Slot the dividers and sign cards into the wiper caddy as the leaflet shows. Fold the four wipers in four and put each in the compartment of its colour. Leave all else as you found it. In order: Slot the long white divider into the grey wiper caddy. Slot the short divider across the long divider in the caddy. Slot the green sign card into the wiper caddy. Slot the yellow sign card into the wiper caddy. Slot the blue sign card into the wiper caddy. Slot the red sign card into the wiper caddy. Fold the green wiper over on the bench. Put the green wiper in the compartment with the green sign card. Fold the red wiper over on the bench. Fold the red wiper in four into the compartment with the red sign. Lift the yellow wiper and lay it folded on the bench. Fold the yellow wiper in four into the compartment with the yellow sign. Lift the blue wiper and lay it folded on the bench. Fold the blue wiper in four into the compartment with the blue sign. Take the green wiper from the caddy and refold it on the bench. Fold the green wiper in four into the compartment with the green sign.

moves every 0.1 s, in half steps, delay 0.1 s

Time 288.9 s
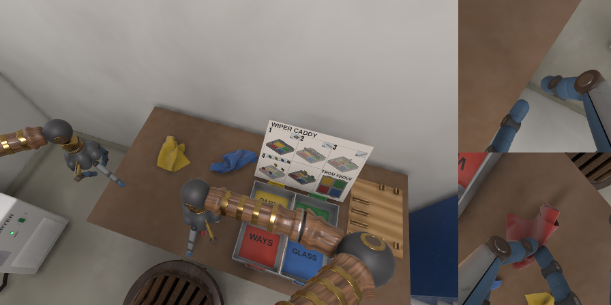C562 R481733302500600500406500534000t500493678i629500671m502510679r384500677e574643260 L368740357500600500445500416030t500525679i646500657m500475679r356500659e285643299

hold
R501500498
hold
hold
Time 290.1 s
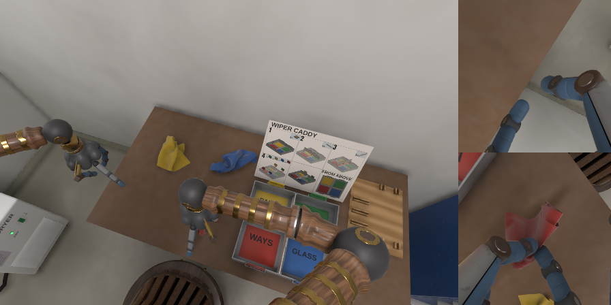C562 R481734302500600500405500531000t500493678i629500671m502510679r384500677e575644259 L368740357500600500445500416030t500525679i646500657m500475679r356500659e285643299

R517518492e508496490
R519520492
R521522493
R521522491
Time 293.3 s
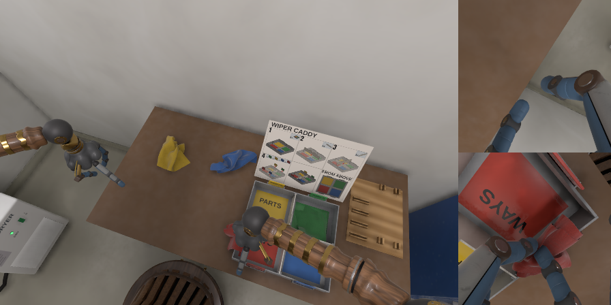C562 R526754287500600500405500531000t500493678i629500671m502510679r384500677e592631225 L368740357500600500445500416030t500525679i646500657m500475679r356500659e285643299

R530500489
R528500489
R528500487
R528498487
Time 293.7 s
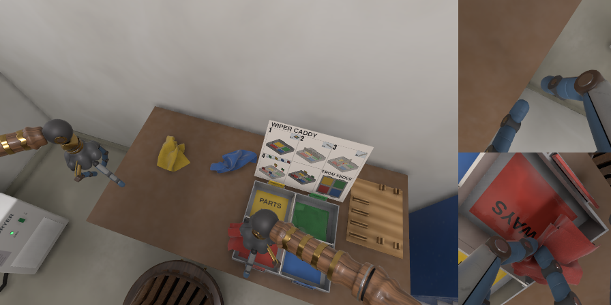C562 R532754286500600500405500531000t500493678i629500671m502510679r384500677e593628222 L368740357500600500445500416030t500525679i646500657m500475679r356500659e285643299

R528498489
R528500489
R528500487
R528500487
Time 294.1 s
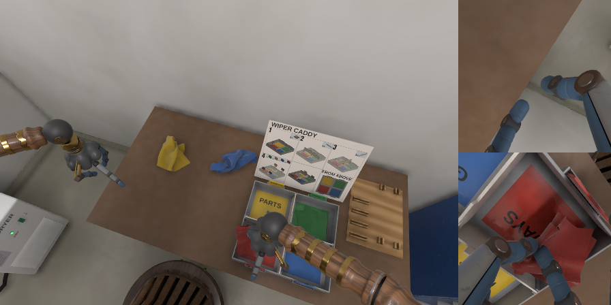C562 R539754283499600500405500531000t500493678i629500671m502510679r384500677e595624217 L368740357500600500445500416030t500525679i646500657m500475679r356500659e285643299

R528500487
R528502489
R528504489
R526506488e500508473
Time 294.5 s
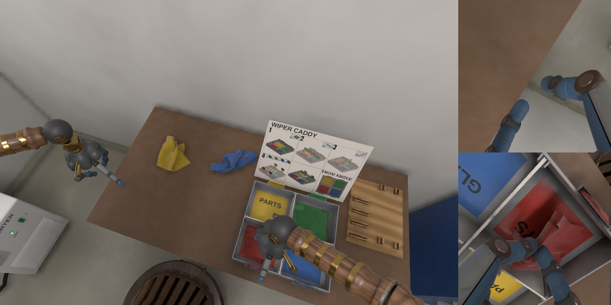C562 R545754281500600500405500531000t500493678i629500671m502510679r384500677e596622214 L368740357500600500445500416030t500525679i646500657m500475679r356500659e285643299

R522508491e497520468
R519508492e496520472
R513506493
R507504494
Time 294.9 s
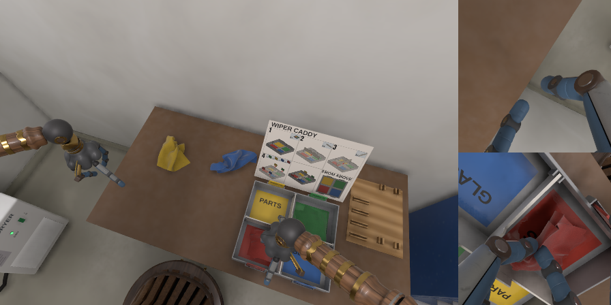C562 R550756279499600500405499531000t500493678i629500671m502510679r384500677e595625207 L368740357500600500445500416030t500525679i646500657m500475679r356500659e285643299

hold
hold
hold
hold
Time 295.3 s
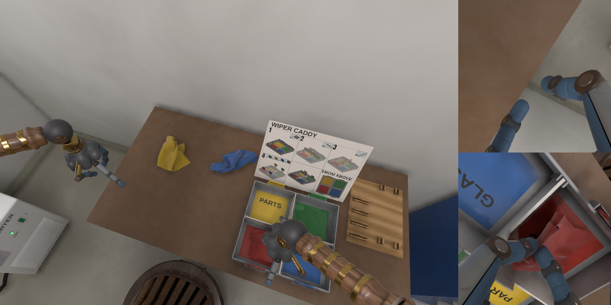C562 R551757279500600500405500531000t500493678i629500671m502510679r384500677e595625207 L368740357500600500445500416030t500525679i646500657m500475679r356500659e285643300

R500502498
R501504498
R501508496
R499510496502502500500
R499510496
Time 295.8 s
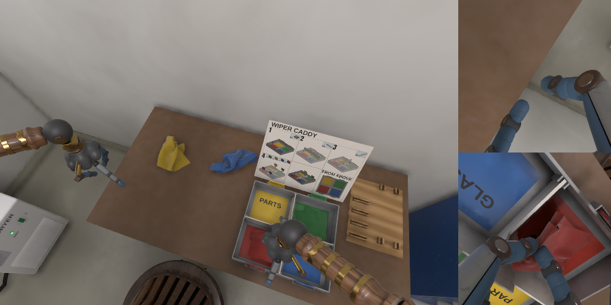C562 R551758279500600500405500531000t500493678i629500671m502510679r384500677e595627207 L368740357500600500445500416030t500525679i646500657m500475679r356500659e285643300

R500506498
hold
hold
hold
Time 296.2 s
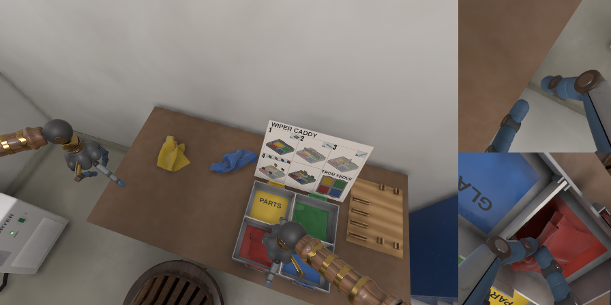C562 R551760279500600501405500532000t500493678i629500671m502510679r384500677e595627206 L368740357500600500445500416030t500525679i646500657m500475679r356500659e285643300

hold
R499492496m498460467
R499488496t500518486i504500497m498470477r492500496
Rt500502496i510500493m498491492r483500491
Rt500490500m498507499r479500487
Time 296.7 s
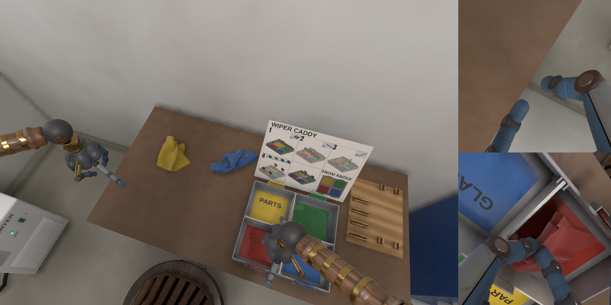C562 R551758279500600501405500532000t500492677i631500670m502510678r377500674e595626206 L368740357500600500445500416030t500525679i646500657m500475679r356500659e285643300

R500498498t500488502i516500487m498510501r482500488
Rt500488502i512500490m498511502r485500489
Rt500495501m500506502r490500492
Rt500500501m500501500
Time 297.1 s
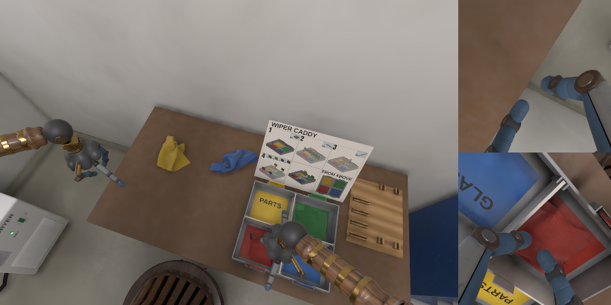C562 R551758279500600501405500532021t500479679i645500658m500520679r356500659e595626206 L368740357500600500445500416030t500525679i646500657m500475679r356500659e285643300

Rt500502500m500499500
hold
hold
R498490499t500497500m500503500
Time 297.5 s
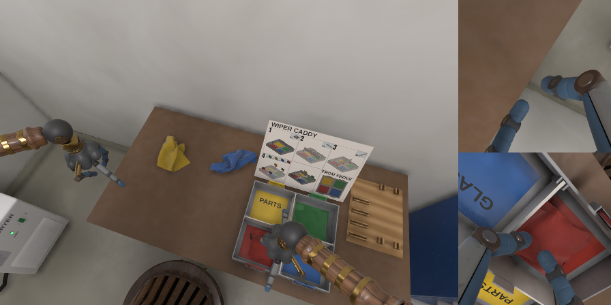C562 R551758279500600501405500532018t500481679i646500657m500519679r354500658e595626206 L368740357500600500445500416030t500525679i646500657m500475679r356500659e285643300

R498476499t500491500m500509500
R500456498t500487500m500513500
R498440500
R490428509
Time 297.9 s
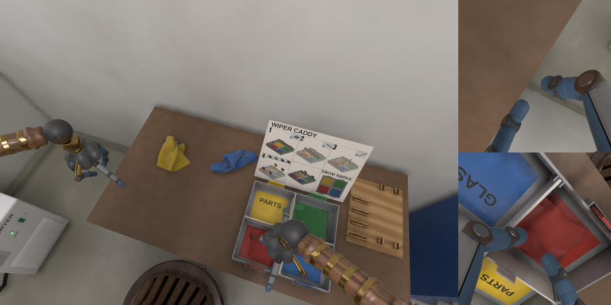C562 R551749279500600501405500532041t500469679i646500657m500530678r354500658e596620205 L368740357500600500445500416030t500525679i646500657m500475679r356500659e285643300

R479426517
R463442535498510500500
R448464551498518500500
R438478558500520500500
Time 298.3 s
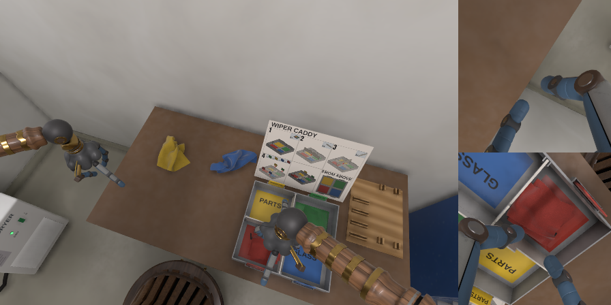C562 R543737286500600500408500539045t500468679i646500657m500532679r354500658e597617212 L368740357500600500445500416030t500525679i646500657m500475679r356500659e285643300

R436484560500520498500
R436484558500518500500e485532577
R436482558500518500500e483526578
R438482558500518500500e479526579
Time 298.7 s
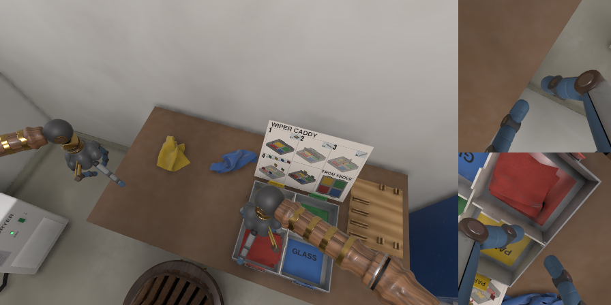C562 R529733300500600500415501552045t500468679i646500657m500532679r354500658e594624228 L368740357500600500445500416030t500525679i646500657m500475679r356500659e285643300

R438484558500518500500
R438484558502518500500
R438484560502518500500
R438484560500518500500
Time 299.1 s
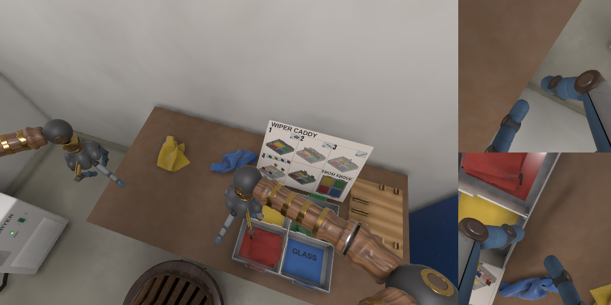C562 R515729314501600500423501564045t500468679i646500657m500532679r354500658e587630245 L368740357500600500445500416030t500525679i646500657m500475679r356500659e285643299

R439482557500516500500e462516577
R444484550502514500500e465510568
R453488544502514501500e468512555
R468492528502510501500
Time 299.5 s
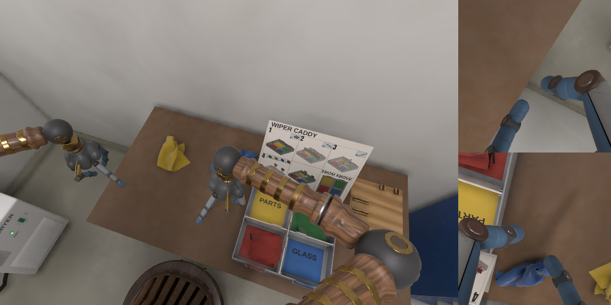C562 R502726326501600499432501573045t500468679i646500657m500532679r354500658e579633259 L368740357500600500445500416030t500525679i646500657m500475679r356500659e285643299

R483492516502506500500
R493496506
hold
hold
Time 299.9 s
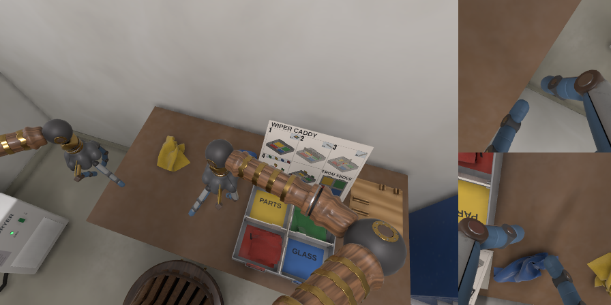C562 R500726328501600500434501575045t500468679i646500657m500532679r354500658e577634262 L368740357500600500445500416030t500525679i646500657m500475679r356500659e284643299

R501498498
hold
hold
L506498499500496500500t500505500m500495500
L515498501500492500500t500508500m500492500
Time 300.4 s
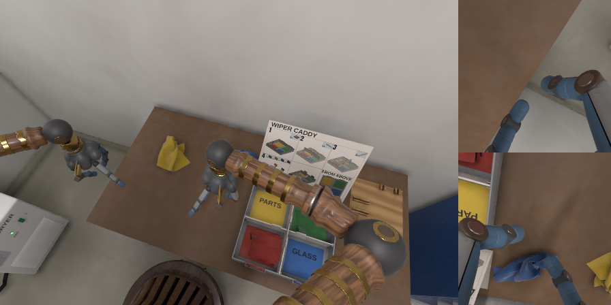C562 R500725328501600500434501575045t500468679i646500657m500532679r354500658e577634262 L368740358500600500446500416032t500526679i646500657m500475679r356500659e285643299

L526500504500486500500
L534502506500480500500
L542502511502474500500e533524525
L548502511502470500500
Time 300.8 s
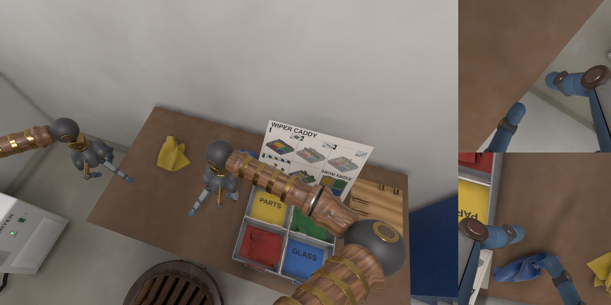C562 R500725328501600500434501575045t500468679i646500657m500532679r354500658e577634262 L375741360501600500459500409046t500533679i646500657m500468679r356500659e290648303

L550502511500468500500
L552502510500468500500
L550502511502470501500
L550502511502470501500
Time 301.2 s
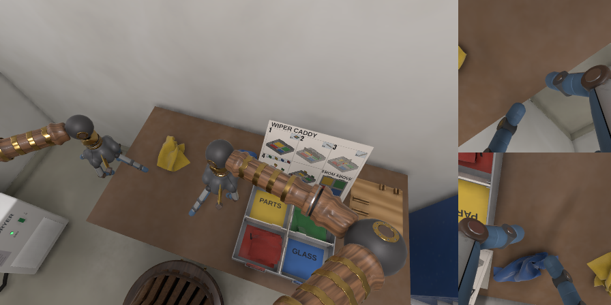C562 R500725328501600500434501575045t500468679i646500657m500532679r354500658e577634262 L386742363500600500483500401046t500533679i646500657m500467679r356500659e298655308

L550502511500470500500
L548502511502470500500
L550504511502470500500e546524522
L550504511500470500500
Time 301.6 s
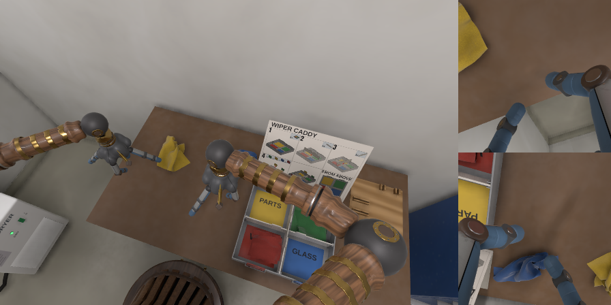C562 R500725328501600500434501575045t500468679i646500657m500532679r354500658e577634262 L397743366500600500507500400046t500533679i646500657m500467679r356500659e308661312

L550502511502470500500
L548502511502470500500
L548502511502470500500
L550502511502470500500
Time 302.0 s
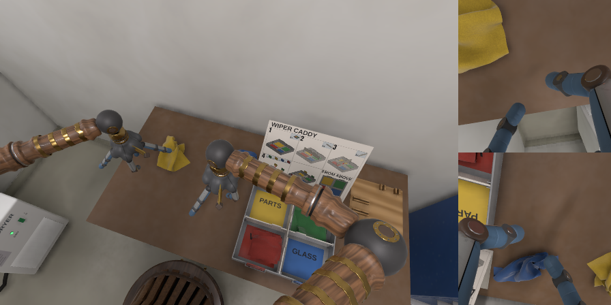C562 R500725328501600500434501575045t500468679i646500657m500532679r354500658e577634262 L408744369500600500531499405046t500533679i646500657m500467679r356500659e318667315

L548502511502470500500e550516521
L548502511502470500500e550512519
L548502511502470500500e553514516
L550502511502470500500e553514514
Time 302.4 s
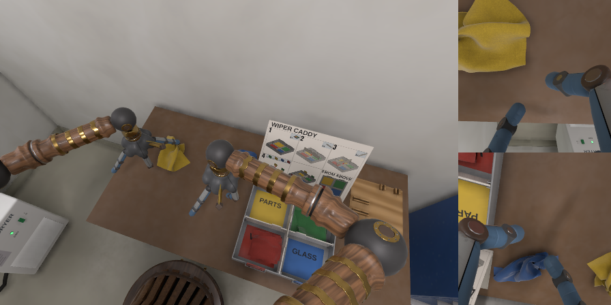C562 R500725328501600500434501575045t500468679i646500657m500532679r354500658e577634262 L419744373500600500553500415046t500533679i646500657m500467679r356500659e329671319

L548502511502468500500e553514514
L544502510502468500500e548512513
L534506506502470500500
L528510506502472500500
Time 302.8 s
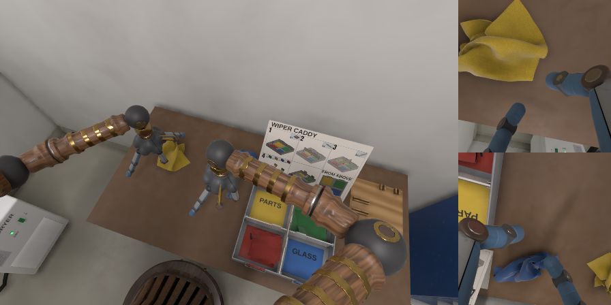C562 R500726328501600500434501575045t500468679i646500657m500532679r354500658e577634262 L429746375500600500572500431046t500533679i646500657m500467679r356500659e339674321

L528530506502482500500
L530552505502492500500
L519562504e531510499
L506562501e518508496
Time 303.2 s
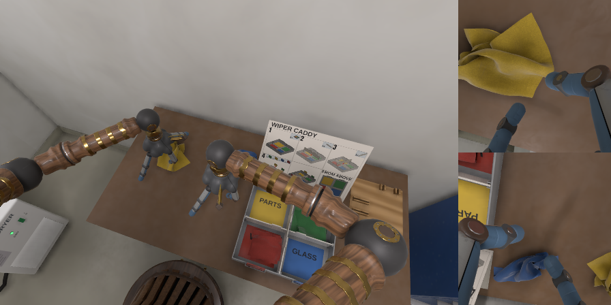C562 R500725328501600500434500575045t500468679i646500657m500532679r354500658e577634262 L435756377500600500579500438046t500533679i646500657m500467679r356500659e347677321

L498546499
L497526497
hold
L498502499
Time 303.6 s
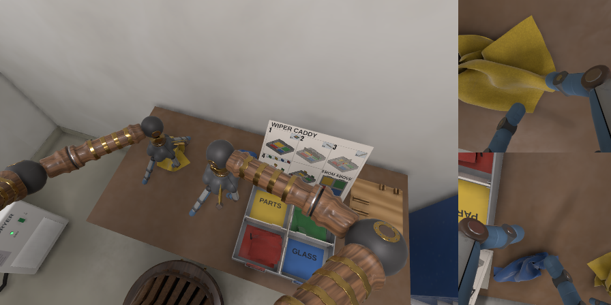C562 R500725328501600500434500575045t500468679i646500657m500532679r354500658e577634262 L435763377500600500578500438046t500533679i646500658m500467679r356500659e348679319

hold
L500498498
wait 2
L498498499
hold
L498498499
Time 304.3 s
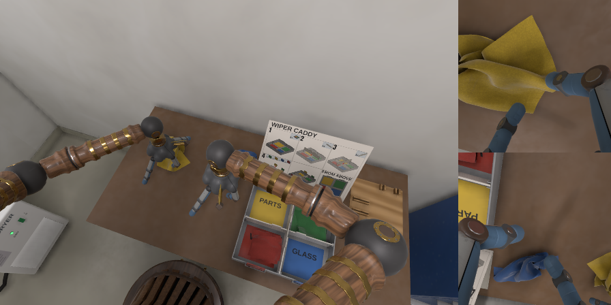C562 R500725328501600500434500575045t500468679i646500657m500532679r354500658e577634262 L434763377500600500578500438046t500533679i646500658m500467679r356500659e348679319

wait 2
L500500498
L499504496
L497508497
L498512499
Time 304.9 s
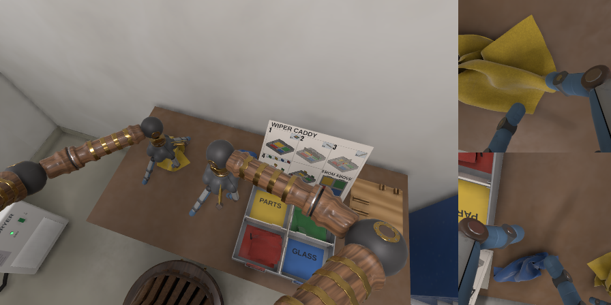C562 R500726328501600500434500575045t500468679i646500657m500532679r354500658e577634262 L434764377500600500578500438046t500533679i646500658m500467679r356500659e348679319

L500516498
L499518496
L497518497
L500518498500500500500
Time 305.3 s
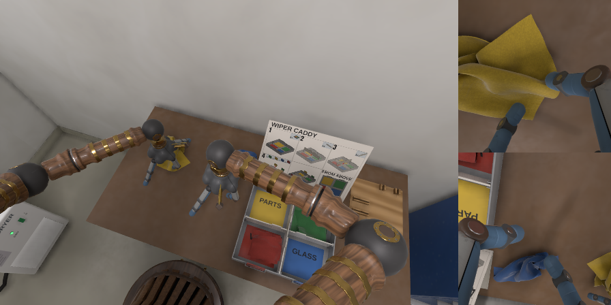C562 R500726328501600500434500575045t500468679i646500657m500532679r354500658e577634262 L434768377500600500578500438046t500533679i646500658m500467679r356500659e349680318

L500516498
L498512499
L498508499e506496507
L499506496
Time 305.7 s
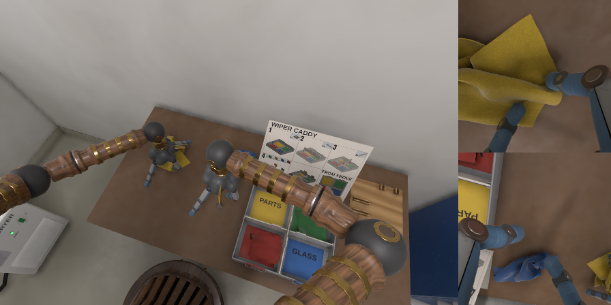C562 R500726328501600500434500575045t500468679i646500657m500532679r354500658e577634262 L434772377500600500578500438046t500533679i646500658m500467679r356500659e350681318

hold
L498498499500500498500
hold
L500498498500500500500
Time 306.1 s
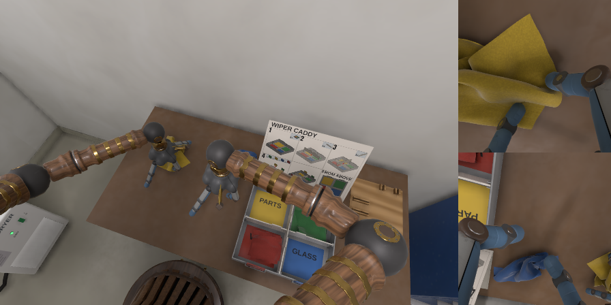C562 R500726328501600500434500575045t500468679i646500657m500532679r354500658e577634262 L434772377501600500578499438046t500533679i646500658m500468679r356500659e350681318

L500500498t500497500m500503500r498500498
Lt500495500m500506500
Lt500495500
Lt500495500m500506500
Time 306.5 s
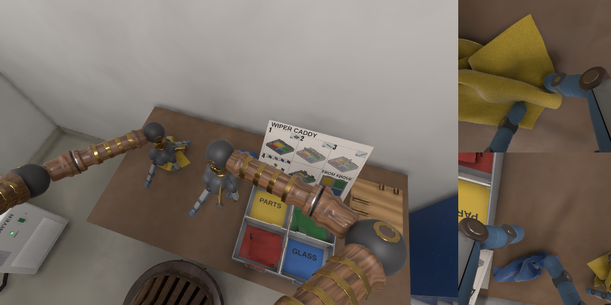C562 R500726328501600500434500575045t500468679i646500657m500532679r354500658e577634262 L434772377500600500578500438037t500528679i646500658m500472679r357500660e350681318

Lt500495500m500506500
Lt500495500m500506500
Lt500495500m500506500
Lt500495500m500506500
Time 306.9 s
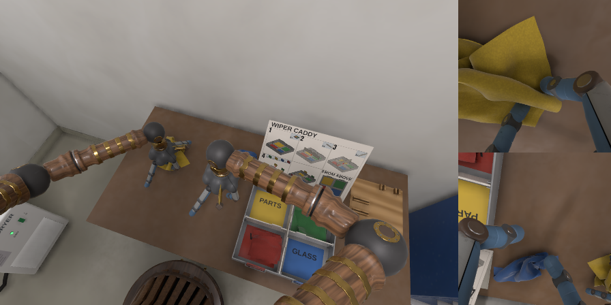C562 R500726328501600500434500575045t500468679i646500657m500532679r354500658e577634262 L434772377500600500578500438024t500522679i646500658m500479679r357500660e350681318

Lt500495500m500506500
Lt500495500m500506500
Lt500495500m500506500
Lt500495500m500506500
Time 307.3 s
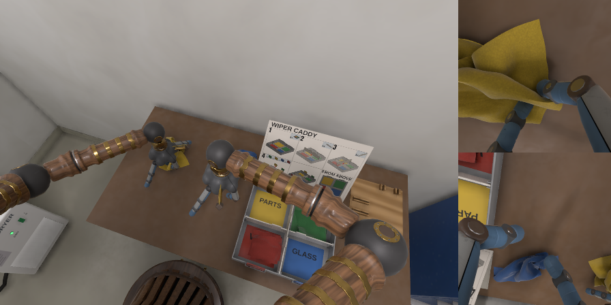C562 R500726328501600500434500575045t500468679i646500657m500532679r354500658e577634262 L434772377500600500578500438011t500516679i646500658m500486679r357500660e350681318

Lt500495500m500506500
Lt500495500m500506500
Lt500495500m500507502
Lt500494499m500507500
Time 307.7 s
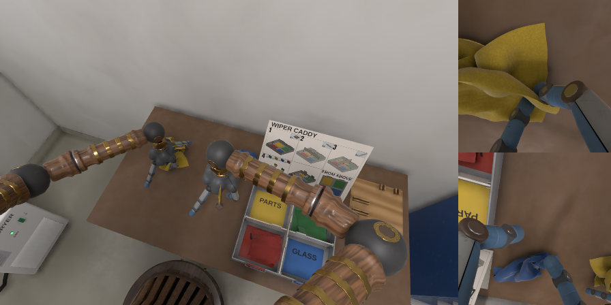C562 R500725328501600500434500575045t500468679i646500657m500532679r354500658e577634262 L434772377500600500578500438000t500512680i646500658m500492681r357500660e350681318

Lt500496498m500504498
Lt500483490i498500502m500522488r499500499
Lt500472482i494500505m500538474r503500502
Lt500466475i491500508m500550461r506500505
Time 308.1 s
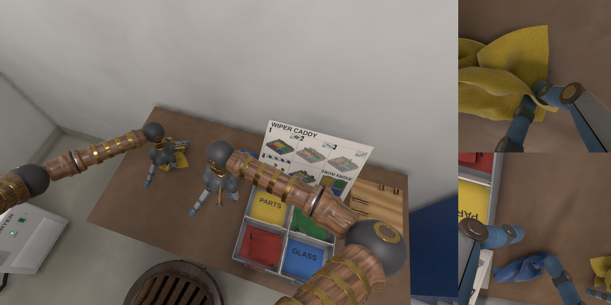C562 R500726328501600500434500575045t500468679i646500657m500532679r354500658e577634262 L434772377500600500578500438000t500513681i644500660m500495682r359500662e350680318

Lt500465475i492500507r507500506
Li492500506r506500504
L499502496i492500506r505500503
L499500496r505500503
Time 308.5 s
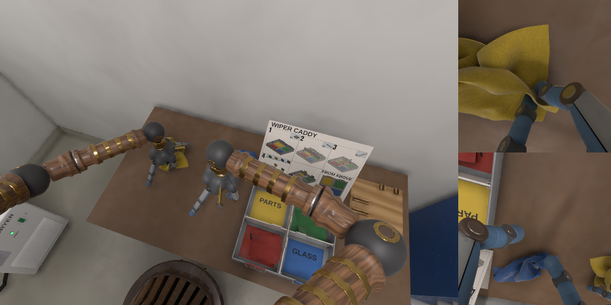C562 R500726328501600500434500575045t500468679i646500657m500532679r354500658e577634262 L434772377500600500578500438000t500513681i631500669m499495682r369500669e350680318

L499496496i498500501r507500504
L498490499r508500505
L500484498r507500504
L500480498i497500502r505500503
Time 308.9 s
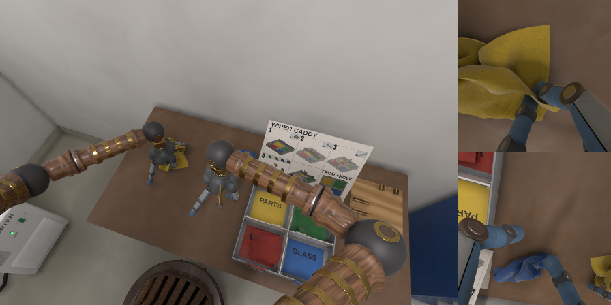C562 R500726328501600500434500575045t500468679i646500657m500532679r354500658e577634262 L434770377500600500578500438000t500513681i629500671m499495682r377500674e349680318

L499476496i495500503r503500501
L498476499r502500501
L500478498i498500501r502500501
L500476498i498500501r503500501e501488512
